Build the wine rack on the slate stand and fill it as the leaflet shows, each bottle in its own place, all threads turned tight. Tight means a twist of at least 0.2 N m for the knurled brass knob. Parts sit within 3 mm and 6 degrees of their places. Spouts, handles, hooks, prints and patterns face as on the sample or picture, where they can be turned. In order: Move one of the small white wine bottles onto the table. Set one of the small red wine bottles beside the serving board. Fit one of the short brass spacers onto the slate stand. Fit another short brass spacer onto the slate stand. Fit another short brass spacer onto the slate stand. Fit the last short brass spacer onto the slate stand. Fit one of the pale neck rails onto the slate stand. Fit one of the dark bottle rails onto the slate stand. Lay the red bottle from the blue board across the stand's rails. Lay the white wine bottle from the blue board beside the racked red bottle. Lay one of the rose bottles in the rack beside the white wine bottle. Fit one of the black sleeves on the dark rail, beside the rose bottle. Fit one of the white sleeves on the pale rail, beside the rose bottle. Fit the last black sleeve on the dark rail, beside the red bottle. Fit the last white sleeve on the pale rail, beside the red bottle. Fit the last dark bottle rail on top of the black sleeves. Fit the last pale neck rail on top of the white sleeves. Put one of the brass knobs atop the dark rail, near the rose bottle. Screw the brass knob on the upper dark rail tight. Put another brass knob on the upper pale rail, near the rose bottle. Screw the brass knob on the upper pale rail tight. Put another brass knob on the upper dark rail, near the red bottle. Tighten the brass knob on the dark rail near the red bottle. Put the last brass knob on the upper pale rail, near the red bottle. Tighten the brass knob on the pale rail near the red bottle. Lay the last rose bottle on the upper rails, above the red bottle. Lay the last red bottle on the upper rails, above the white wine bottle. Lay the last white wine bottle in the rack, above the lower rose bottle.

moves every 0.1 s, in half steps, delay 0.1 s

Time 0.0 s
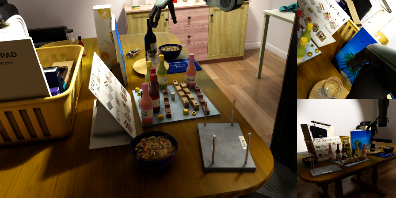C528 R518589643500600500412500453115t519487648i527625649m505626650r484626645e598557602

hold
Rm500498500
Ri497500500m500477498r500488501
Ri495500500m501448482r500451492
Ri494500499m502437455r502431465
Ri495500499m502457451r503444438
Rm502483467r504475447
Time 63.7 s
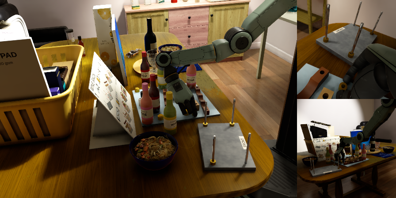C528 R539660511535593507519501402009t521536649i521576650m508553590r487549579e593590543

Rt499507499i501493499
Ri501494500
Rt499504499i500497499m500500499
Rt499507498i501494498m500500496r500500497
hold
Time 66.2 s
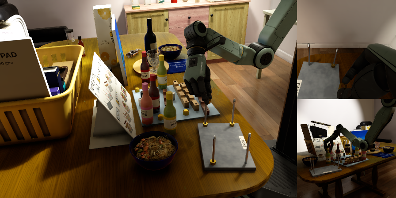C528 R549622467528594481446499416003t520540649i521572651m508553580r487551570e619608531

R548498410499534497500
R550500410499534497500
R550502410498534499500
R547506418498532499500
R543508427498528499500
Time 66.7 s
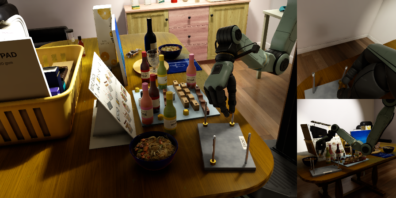C528 R562621441522594473422500438003t520540649i521572651m508553580r487551570e632612523

R533514447498520499500
R518518468500512500500
R507514488t502506499i501493498m500500499
Rt501505499i501494498m500500501r500500501
R500500500498500499500r500499502
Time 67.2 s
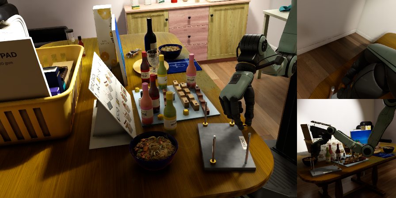C528 R568625431518594470414500449004t521540649i521572651m508553579r487551570e636613520

Rm500500502
hold
R506500490
R514500478497500501500
R514504478
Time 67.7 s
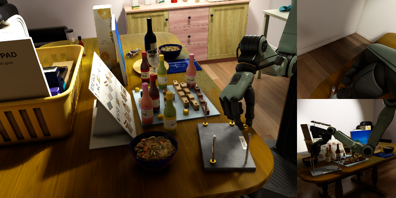C528 R569625429518593469414500449004t521539649i521572651m508553581r487550572e637613520

R510510487497500501500
R504514495
R502518501
R502530501
R500544500
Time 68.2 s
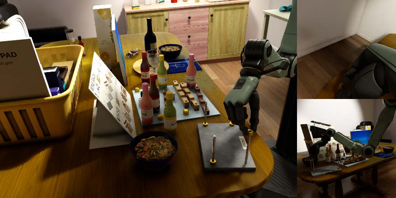C528 R571628427518593468414499449004t521539649i521572651m508553581r487550572e638614520

R500558500
R500566500
R500568500
R500568500
R500562500
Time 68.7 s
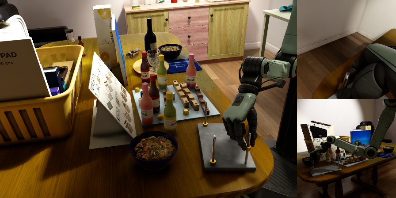C528 R571646426518593468414499449004t521539649i521572650m508553581r487550572e642616525

R500554500
R500540500
R500528500
R500514500
hold
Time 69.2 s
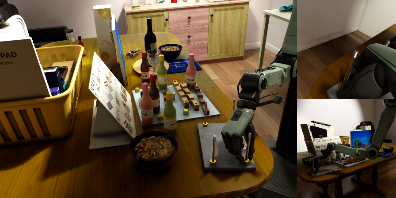C528 R571658426518593467414499449004t521539649i521572650m508553581r487550572e643616526

hold
Rt500504499i500497499
Rt500501500i500499500
Rt500499500i500501500
hold
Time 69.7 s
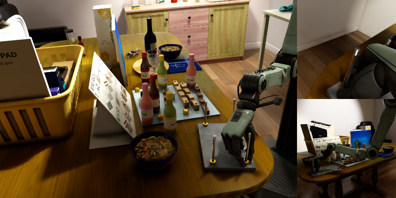C528 R571658426518593467414499449005t521539649i521573651m508553581r487550572e643616526

Rt500499500i500501500
Rt500498500
Rt500495500i499504500
Rt499493500i499505500m500500503r500499503
Rt499494499r500499505
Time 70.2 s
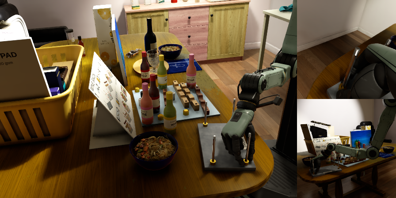C528 R571658426518593467414499449011t521535649i521577651m508553582r487549573e644616526

Ri500502499r500499505
Rm500500503r500500504
Rt499501500
Rt500503500m500500503
Rm500500502r500500501
Rm500500502
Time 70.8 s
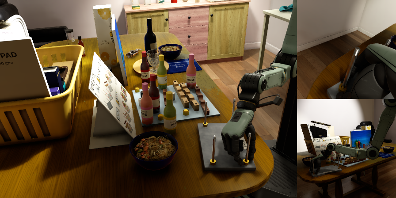C528 R571658426518593467414499449013t520534648i521579650m508553588r487548579e644617526

Rm500500502
hold
R500494500
R500478500
R500458500
R500436500
R500418500
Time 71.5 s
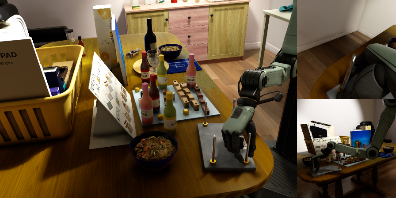C528 R571651427518593467414498449013t520534648i521579650m508553590r487548580e643616525

R500406500
R500404500
R500412500
R500428500
R498446499
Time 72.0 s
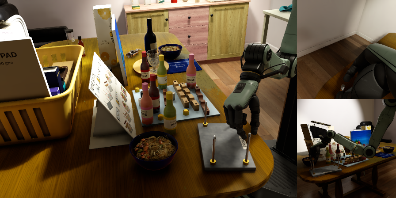C528 R571627427517593467414498449013t520534648i521579650m508553590r487548580e638613520

R498466499
hold
hold
R502500501
hold
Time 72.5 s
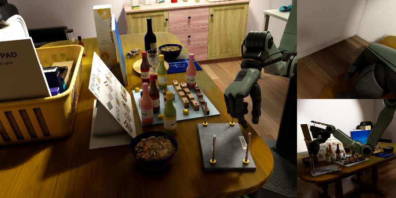C528 R571620426518593467414498449013t520534648i521579650m508553590r487548580e636612518

Rt499499501i500501501
Rt499492502i500510502m499500509
Rt499476503i503525503m498509532
Rt500467501i506536500m497540553
Rt501467498i506532497m499565546
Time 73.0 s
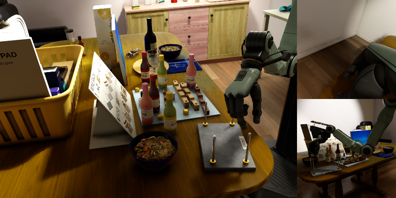C528 R571620427518593467414498449041t519517651i522599653m507557615r487548580e636612518

Rt501476496i507520496m502552524
Rm503530503
Rm502514499
hold
R498502506t500503501i500494501m500495500
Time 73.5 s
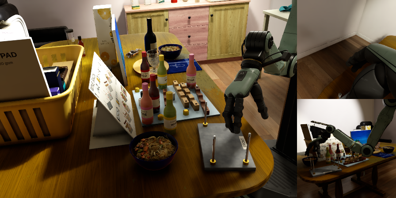C528 R571620427518593467414499449115t520487648i530625649m508623650r487548580e636612518

R493504523502502501500t500506501i500491501m500488500
R486506544504504502500t500509501i500489500m500488500
R479508567506506502500t500510500i500490500m500490500
R472510584508508501500t499510500i500490500m500490500
R470514594510510502500t499510500i500490500m500490500
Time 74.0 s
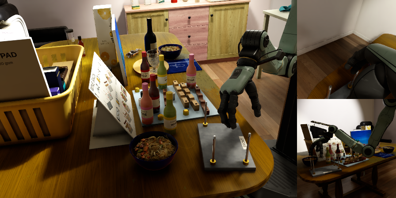C528 R567622438515594470412499452091t520499649i530610650m508609650r487548580e637614524

R467514599509510504500t500510500i501490500m500490500
R469514602509510504500t500511500i501490500m500490500
R469514600512510503500t500510500i500490500m500489500
R467514599512508503500t500510500i500490500m500489500
R469516600512508503500t500510500i500489500m500489500
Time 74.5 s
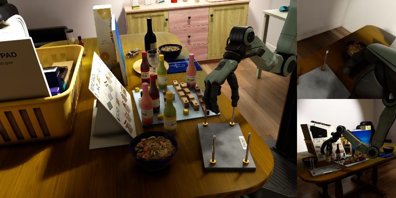C528 R558626466510597477408500461058t519515649i531594650m508591650r487548580e640617534

R469516600509510504500t500510500i500489500m500489500
R471518601509510504500t500510500i500495500m500495500
R471516601512510503500t500510500i500495500m500497500
R472518599512510503500t500502500m500498500
R474520600512510503500t501511497i499491498m500492498r500500498
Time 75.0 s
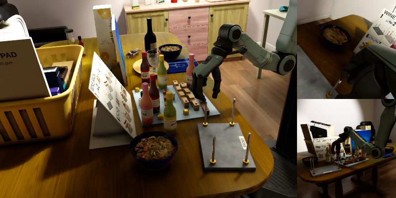C528 R549631495506599485405501469031t519531649i531581650m508580650r487548580e643619542

R476520600512510503500t500502500i500498500m500499500r499500500
R476520600509508504500t500507499i500498500m500498500r500500499
R476520600509508504500t500498501i500503501m500504501r500500501
R476522600512510503500
R478526595512510503500
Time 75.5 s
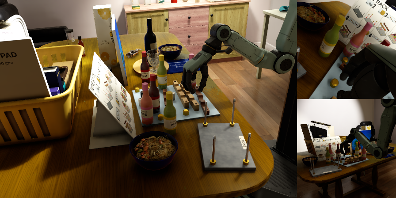C528 R542636524502600493402501478023t520536648i531578650m508578650r487548579e645620547

R481530587509508504500
R484530569507506503500
R491530542506504500500
R494526519
R498514506502502501500
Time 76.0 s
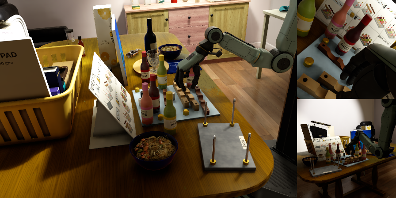C528 R538645542501600500401501483026t520534649i530579650m508579650r487548580e646620550

hold
hold
R513510501
R524522504
R526526504
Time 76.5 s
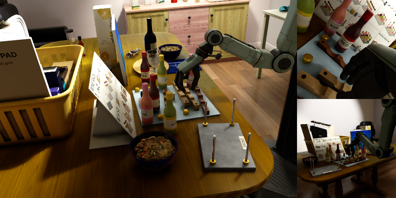C528 R540647543500600500401500484026t520534649i530579650m508579650r487548580e650621550

R523526503
R514522502
R508516501
R508508501
R513506501
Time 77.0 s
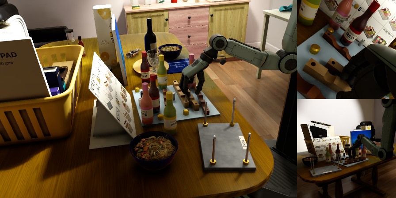C528 R544652544500600500401500484026t520534649i530579650m508579649r487548580e655621550

R516506502m500499501
R516504502i500499500
R513500501
R506496500
R492492499i500498499
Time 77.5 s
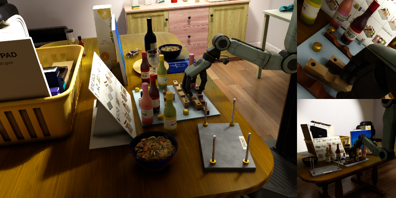C528 R547652544500600500401500484026t520534649i531580650m508578650r487548580e658621550

R480492496
R484496496
R494498498i500501500
hold
hold
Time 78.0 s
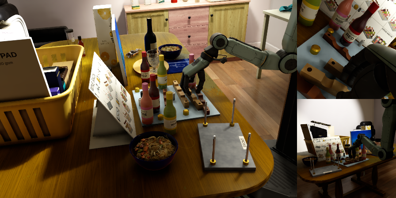C528 R545651544500600500401500484025t520534649i531578649m508579650r487548580e655621550

R499502502499494502500
R497504501499490502500
R497514501500492500500
R500522500500494500500
R502524501
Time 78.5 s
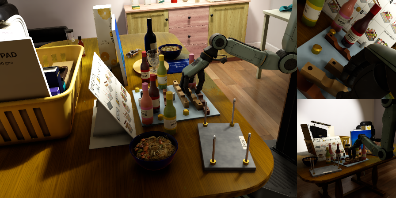C528 R544653544500600500402500478026t520534649i531579650m508579650r487548580e655621550

R500522500
R500514500
hold
Rm500501499
Rt500502500m500498499
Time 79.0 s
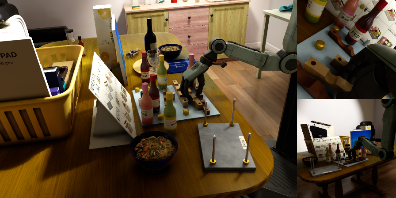C528 R544657544499600500403499478026t520534649i531579650m508578650r487548580e656621550

Rt500505500i500496500m500495500
Rm500496500
Rt500504500i500496500m500499500
Rt500499500i500496500m500501500
Rt500507498i500498499m500496499r500500499
Rt501514496i499495498m500493497r500500497
Rt502520493i499493497m499490496r500500496
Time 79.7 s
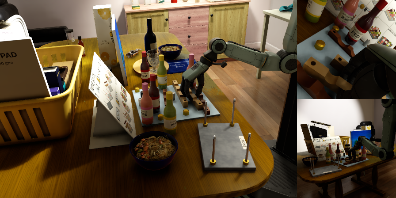C528 R544657544499600500402499478018t520537649i531575650m508575650r487549579e656621550

Rt501519494r500500496
Ri499492498r500500497
Rt501517495r500500497
Rr500501497
hold
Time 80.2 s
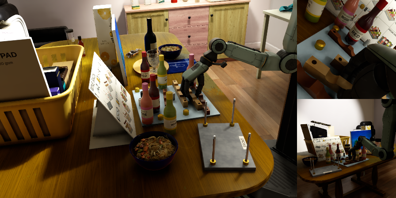C528 R544657544499600500403499478017t520539648i531575650m508575649r487549573e656621550

R500496500r500501497
R501482498
R502462490r500501497
R508448471500502500500
R516442452500504500500
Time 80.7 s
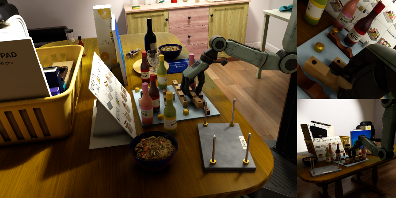C528 R545651542499600500402499478017t520539648i531575650m508575649r486550569e655621550

R523446429500506500500r500501499
R528452412500508500500
R529458404501508498500
R530462402499508497500
R527464403498508499500
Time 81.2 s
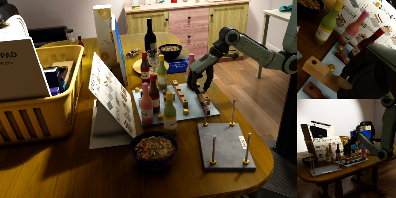C528 R552638520499600501401500485017t520539648i531575650m508575649r486552567e655621546

R527464403500508500500
R526466400500508500500
R524468400498508499500
R524472400498508499500
R523472397498508499500
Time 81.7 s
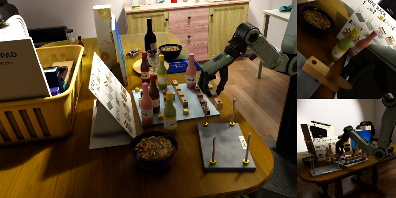C528 R559628492499600500400499494017t520539648i531575650m508575649r486552567e648619537

R521474396498508499500
R519476397499508497500
R517476397501508498500
R516478398500508500500
R517484403500508500500
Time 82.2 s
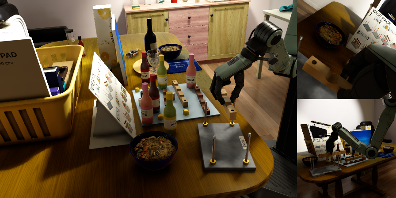C528 R565622463500600501400500502017t520539648i531575650m508575649r486552567e641614518

R514488415498506499500
R510500439498504499500
R506510466
R502508486
hold
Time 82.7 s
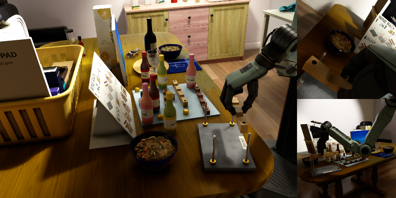C528 R568621446500600501400500507017t520539648i531575650m508575649r486552567e639609509

hold
hold
R514502504
R524504506501498503500
R526506506
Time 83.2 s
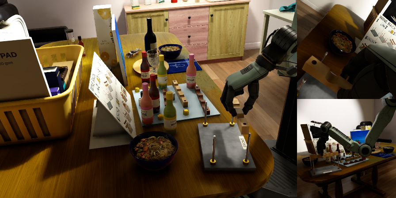C528 R570622446500600500400500506017t520539648i531575650m508575649r486552567e641611510

R519508506501498503500
R510512502
R503514499
R500514500
R500512500
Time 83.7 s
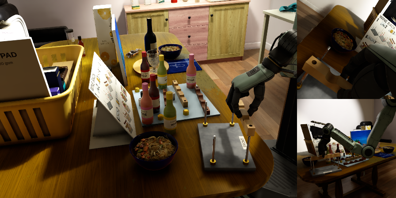C528 R573625447498600501400498505017t520539648i531575650m508575649r486552567e643612512

hold
hold
Rt500517495i498491497m500492497
hold
R500502500
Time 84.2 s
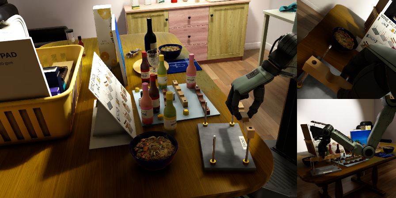C528 R573626447498600501400498505017t520539648i530575649m508575650r486552567e644612513

R500514500
R500528500
R500540500
R501546503
R501546503
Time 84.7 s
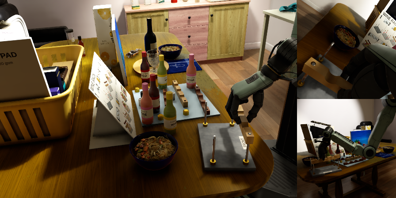C528 R573633447498600501400498505017t519539648i530575649m508575650r486552567e646614516

R500544500
R500546500
R500546500
R500542500
R500538500
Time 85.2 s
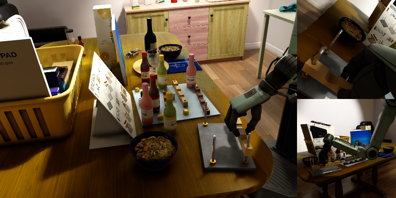C528 R573645447498600501400498505017t519539648i530575649m508575650r486552567e647615519

R500530500
R500520500
R500510500
hold
hold
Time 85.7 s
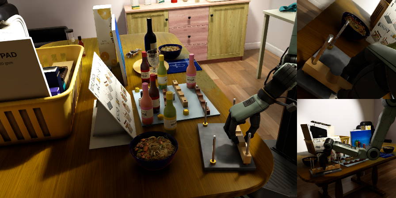C528 R573652447498600501400498505017t519539648i530575649m508575650r486552567e648616521

R500500500
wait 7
Rt501512497i500494499m500494498
Rt500504499i500498499m500498499
Rt500499500i499500500m500501500
Ri499501500
Ri500501500m500501500
Rt500499500i500501500m500501500
Rt500497500i500503500m500503500
Rt500496500i500504500m500504500
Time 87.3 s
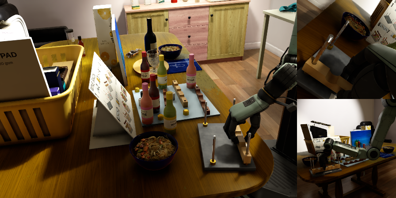C528 R573652447498600501400498505023t519536649i529577650m508577650r486552567e648616521

Rt500496500r500499502
Ri501501500r500499506
Rr500499506
Rr500499507
Rr500499506
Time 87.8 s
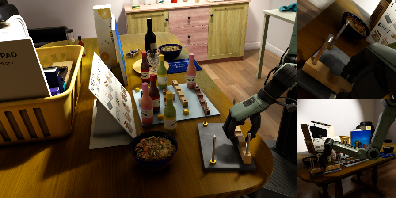C528 R573652447498600501400498505029t519532649i530580650m508581650r487550574e648616521

Rr500499505
Rr500499503
R500496500
R500482500
R498466506
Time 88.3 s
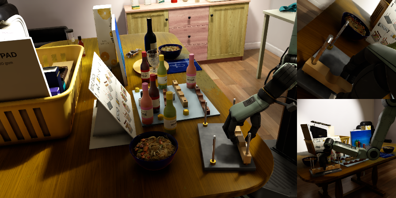C528 R573650447498600501400498505029t519532649i531580650m508581650r487548580e648616520

R489452526
R482446549
R474446567501498498500
R470448578
R469452585
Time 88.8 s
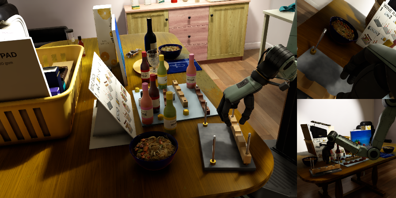C528 R568636461498600500400498504029t519532649i531580650m508581650r487548580e647617525

R472458588500498500500
R475464591
R478474595501498498500
R477486597
R477498597
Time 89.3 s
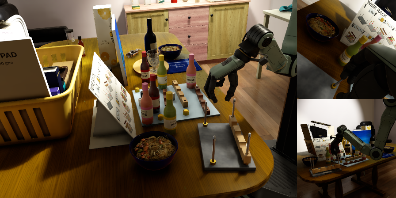C528 R561627487499600499400499502029t519532649i531580650m508581650r487548580e647619535

R480512596502498501500
R480522596502496501500
R481530594
R481536592500498500500
R482542590
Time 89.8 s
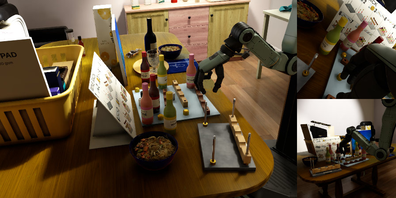C528 R555634513500600499400500499029t519532649i531580650m508581650r487548580e654621545

R481544587502498501500
R484546576
R488546560
R492540536502500501500
R496530516
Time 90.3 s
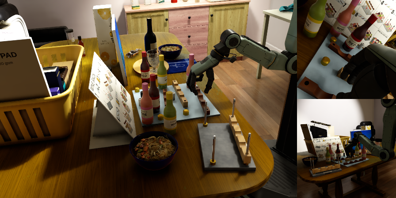C528 R551646532500600500400500498029t519532649i531580650m508581650r487548580e660622548

R500518506
hold
R500500500500500500500
hold
R503502499
R512514498
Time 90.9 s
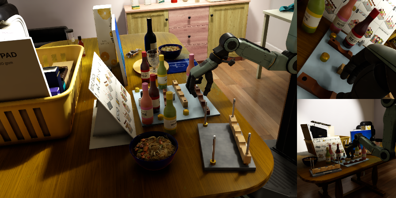C528 R551648533500600500400500498029t519532649i531580650m508581650r487548580e661622549

R518526499500498500500
R517534501
R514538502
R506534500
R502528501
